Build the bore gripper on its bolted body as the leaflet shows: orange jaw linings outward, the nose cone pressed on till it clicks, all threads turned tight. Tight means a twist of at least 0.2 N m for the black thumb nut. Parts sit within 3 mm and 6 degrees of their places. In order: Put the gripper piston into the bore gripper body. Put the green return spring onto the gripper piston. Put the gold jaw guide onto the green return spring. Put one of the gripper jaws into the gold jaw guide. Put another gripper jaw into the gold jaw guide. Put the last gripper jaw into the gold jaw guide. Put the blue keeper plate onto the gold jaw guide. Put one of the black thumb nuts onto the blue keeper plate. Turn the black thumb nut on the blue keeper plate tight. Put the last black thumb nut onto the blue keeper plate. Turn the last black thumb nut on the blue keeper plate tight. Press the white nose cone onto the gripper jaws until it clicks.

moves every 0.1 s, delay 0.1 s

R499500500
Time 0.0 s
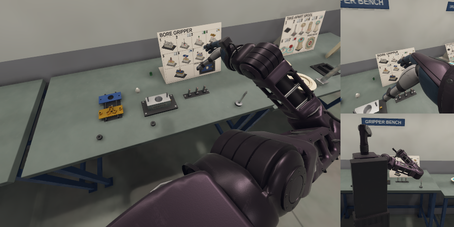C556 R530568357436566540537481591081t513490603i518589604m503590605r489590602l476588586e597580286

hold
Ri501500500r500491501l500498501
Rm501500500r500464495l502480506
Ri502500500m502500500r502447473l505455497
Rr502458456l506449473
Rl503469461
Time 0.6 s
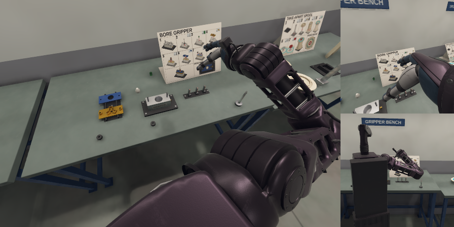C556 R530568357436566540537481591081t513490603i519589604m504590605r489552595l478565591e597580286

Rl501490471
Rl500500487
Rr500500496l501500495
R501500501500501500500
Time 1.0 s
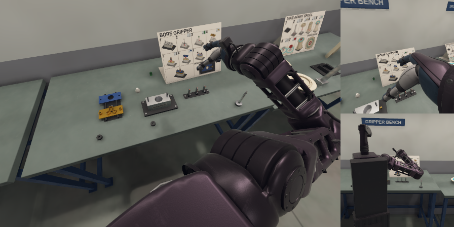C556 R530568357436566540537481591081t513489603i520589604m505590605r491534559l482532553e597580286

R512501507500504502500r500500498
R532505515501510505500r500500499
R557512522501517507500
R580523522501523508500
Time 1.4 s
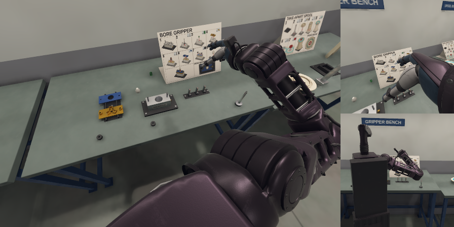C556 R536569360437564544543482588081t513489603i520589604m505590605r491534556l482532550e597583283

R597538514499527508500
R606553500497529507500
R606565484495530506500
R595571470494528504500
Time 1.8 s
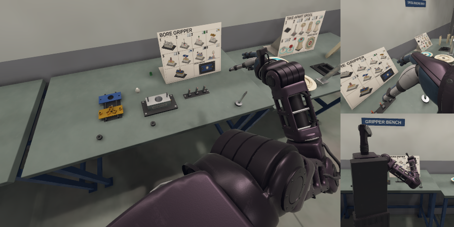C556 R575584366449558564573490567081t513489603i520589604m505590605r491534556l482532550e592597265

R576567463493524503500e475524465
R552554465493517502500e479518476
R528533477495510500500
R511514490497505499500
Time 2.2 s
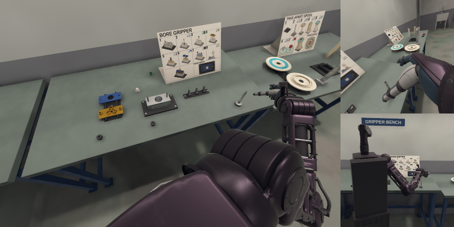C556 R608611353468562572591500541081t513489603i520589604m505590605r491534556l482532550e583606250

R501504498
hold
hold
hold
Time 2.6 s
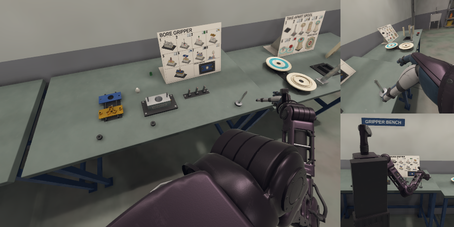C556 R612615350472564572593500536081t513489603i520589604m505590605r491534556l482532550e581608249

hold
R498498501
R497498501
hold
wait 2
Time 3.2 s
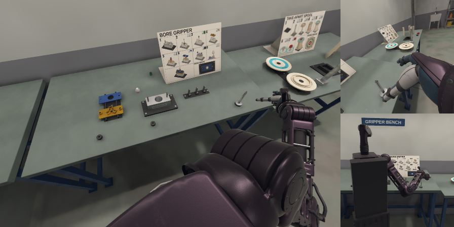C556 R611614351472564572593500536081t513489603i520589604m505590605r491534556l482532550e581608249

R495510507t500511501i500486501m500488500
R492521516i500485501
R490529522t500514501i500488500m500488500
R490532524t500512500i500489500m500488500
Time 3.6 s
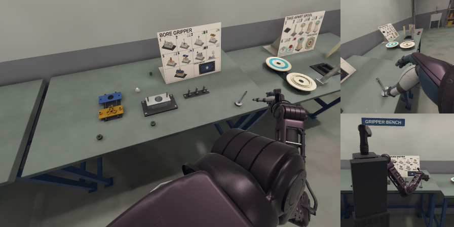C556 R609620355472564572593500537065t513499605i520575605m505579605r491534556l482532550e579610252

R490527521t500512500i500488500m500488500
R491519517t500512500i500488500m500488500
R495509510t500511500i500495500m500489500
Rt500503500i500495500m500495500
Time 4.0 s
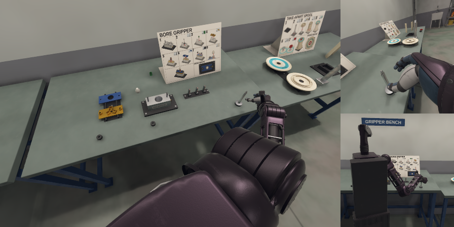C556 R606630363472564572593500537037t513514605i520562605m505564605r491534556l482532550e575615259

R499499500t500503500m500496500
Rt500502499m500498499
Rt501513497i499494498m500493498r500500498l500501499
Rt500504499i500498499m500498499r500500499l500501500
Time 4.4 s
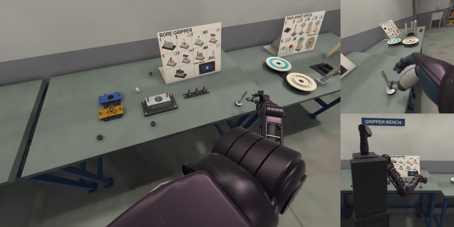C556 R606630364472564572593500537027t513519604i520558605m505559605r491534556l482533550e574615260

Rt500499501i500502501m500501501
Ri501504501l500500501
hold
hold
hold
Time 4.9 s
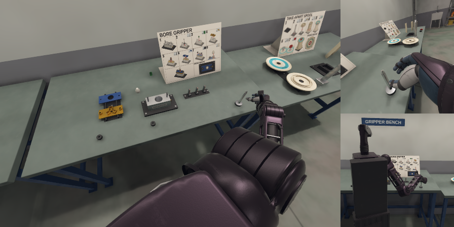C556 R606630364472564572593500536026t513520605i520559605m505558605r491533555l482533550e574615260

hold
R495508509501500500500
R492515518
R491517521
R492514517
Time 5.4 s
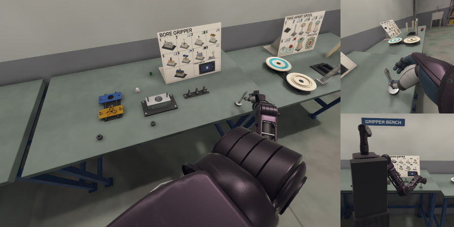C556 R605634368472563572593500537026t513520605i520559605m505558605r491533555l482533550e572616263

R494508509
R497503503
R499500500
Rt500507500i500495500m500495500
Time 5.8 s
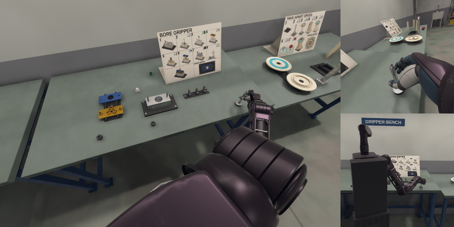C556 R603638372472563572593500537026t513520605i520559605m505558605r491533555l482533550e570617268

hold
Rt500506500i500495500m500494500
Rt500506500i500495500m500494500
Rt500505500i500495500m500494500
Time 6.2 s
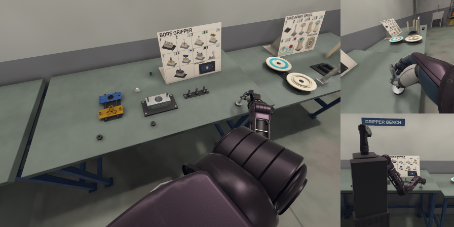C556 R603638372472563572593500536014t513527605i520554605m505553606r491533555l482533550e570617268

Rt500505500i500495500m500494500
Rt500501499i500495500m500499499
Rt500504499i499499500m500497499
Rt500510497i499497499m500495498l500500499
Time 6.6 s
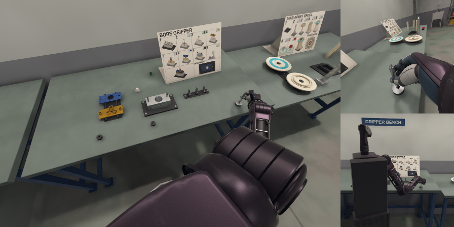C556 R603638372472563572593500536009t513528605i521549606m505550606r491533555l482533550e570617268

Rt501515495i498495498m500493497r500500498l501500498
Rt501516494i499493497m499492496
Rr500500497l501500498
Rt501514495l501500498
Rr500500498
Rr500500498l500500498
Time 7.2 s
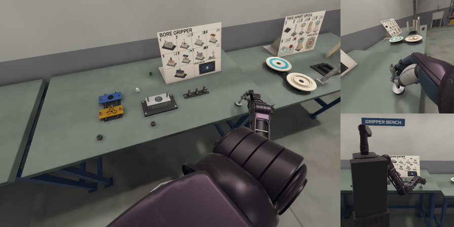C556 R603638372472563572593500536006t513530605i520549605m505549605r492533552l483533547e570617268

hold
Rr500500498l500500498
hold
R499500499
Rr500501498l500501498
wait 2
R498481500500499500500
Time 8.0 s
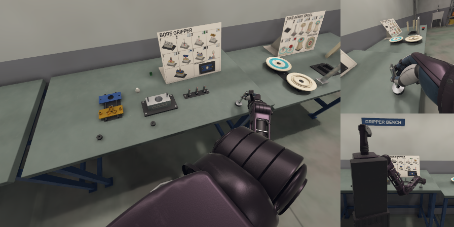C556 R603638372472563572593500536006t513530605i520549605m505548605r492534548l482534543e570617268

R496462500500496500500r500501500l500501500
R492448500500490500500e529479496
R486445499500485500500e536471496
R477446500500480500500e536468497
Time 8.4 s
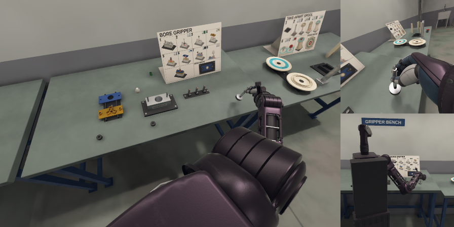C556 R601622371465563569589500545005t512531604i520549605m505548605r492535548l482535543e576613267

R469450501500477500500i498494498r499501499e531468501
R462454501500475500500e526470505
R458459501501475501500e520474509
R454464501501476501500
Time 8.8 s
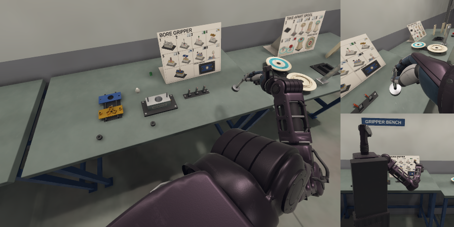C556 R587603371445564554570500571005t512531604i520549605m504548605r491536547l482535543e589601267

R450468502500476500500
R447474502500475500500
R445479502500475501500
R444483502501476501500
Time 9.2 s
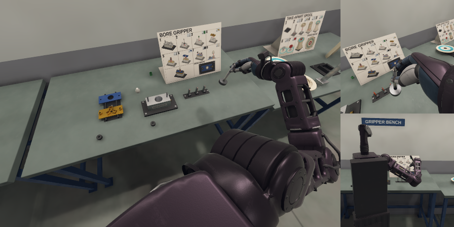C556 R566591371430563532542500591005t512531604i520549605m504548605r491536547l482535543e594593273

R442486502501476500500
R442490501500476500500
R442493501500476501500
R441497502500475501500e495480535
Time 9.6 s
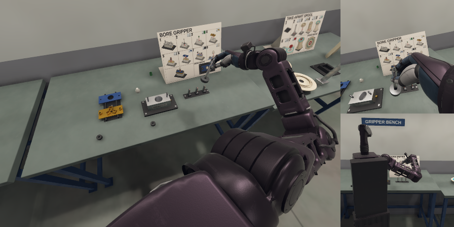C556 R542587371423563506508500600005t512531604i520549605m504548605r491536547l482535543e594587285

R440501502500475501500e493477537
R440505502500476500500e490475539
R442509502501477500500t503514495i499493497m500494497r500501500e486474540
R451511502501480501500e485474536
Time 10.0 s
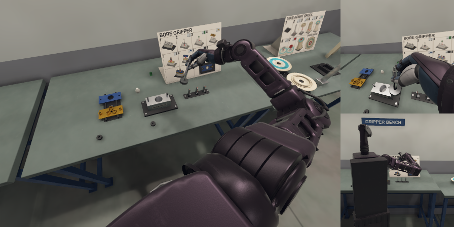C556 R518588371426563478473501596005t512531604i520549605m504548605r491536547l482535543e591578300

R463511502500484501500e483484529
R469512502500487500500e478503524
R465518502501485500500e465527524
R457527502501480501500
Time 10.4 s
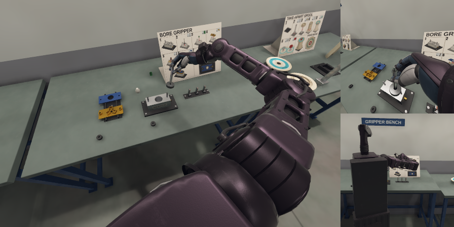C556 R502594371433563461450501587005t512531604i520549605m504548605r491536547l482535543e584572313

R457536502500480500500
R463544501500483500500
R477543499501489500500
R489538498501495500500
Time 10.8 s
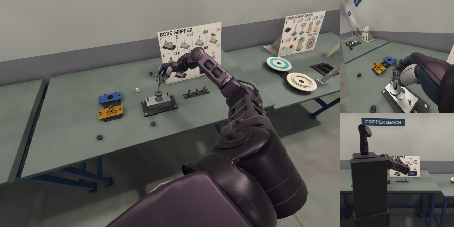C556 R487611371446562444429501570005t512531604i520549605m504549605r491536547l482535543e563588322

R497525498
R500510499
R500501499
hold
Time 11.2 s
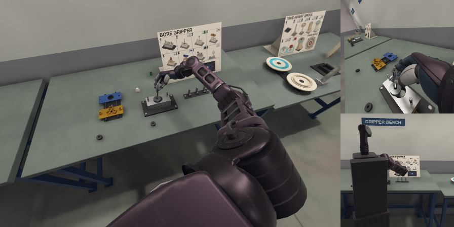C556 R485620371447563443427500568005t512531604i520549605m504549605r491536547l482535543e556593322

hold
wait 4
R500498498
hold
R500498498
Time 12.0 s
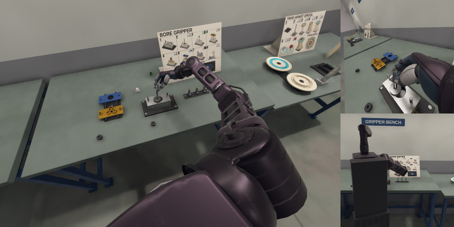C556 R485620371447563443427500569005t512531604i520549605m504549605r491536547l482535543e557593322

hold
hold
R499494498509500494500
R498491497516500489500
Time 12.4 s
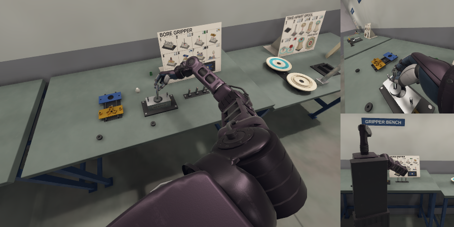C556 R485620371447564444427500569005t512531604i520549605m504549605r491536547l482535543e557593322

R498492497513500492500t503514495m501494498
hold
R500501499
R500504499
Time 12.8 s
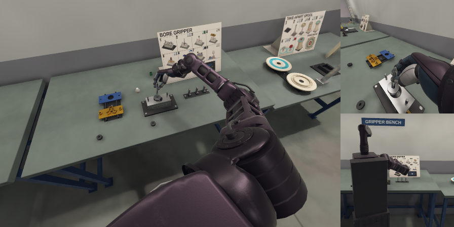C556 R485618371454576455427497568005t512531604i520549605m506549606r491536547l482535543e561590322

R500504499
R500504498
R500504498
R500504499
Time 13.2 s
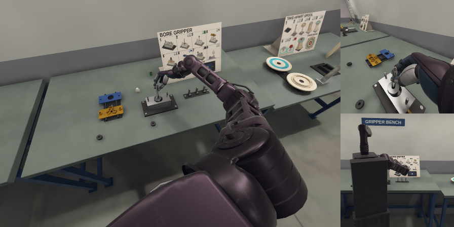C556 R485620371454576454427497568005t513531604i520549605m506549606r491536547l482535543e561591321

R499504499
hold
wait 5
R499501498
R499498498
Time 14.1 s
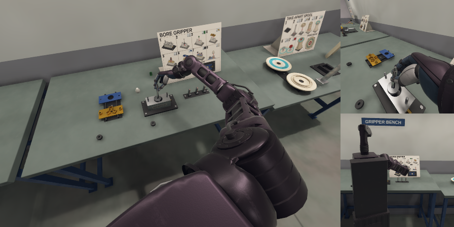C556 R485620371454576455427497569005t513531604i520549605m506549605r491536547l482535543e560591321

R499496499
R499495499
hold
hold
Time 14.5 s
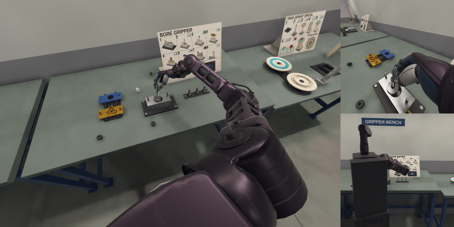C556 R485619371454576454427497568005t513531604i520549605m506549606r491536547l482535543e561590321

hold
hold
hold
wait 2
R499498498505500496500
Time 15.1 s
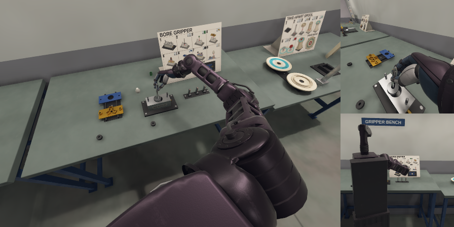C556 R485619371454576454427497568005t513531604i520549605m506549606r491536547l482535543e561590321

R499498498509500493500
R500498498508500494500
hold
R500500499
